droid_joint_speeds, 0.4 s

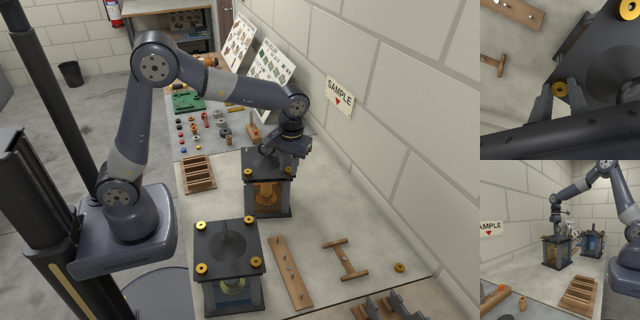R joints 5 32 77 0 71 134, 535 -41 1051, 0 0 -100, -65 76 0, 24. Torso joints 535. Base. Camera 257 -685 1652, 16 76 -63, 97 -24 -5

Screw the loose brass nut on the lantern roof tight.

[0.00, 0.00, 0.00, 0.00, -0.01, -0.01, 0.64, 0.000, 0.000, 0.000, 0.000]
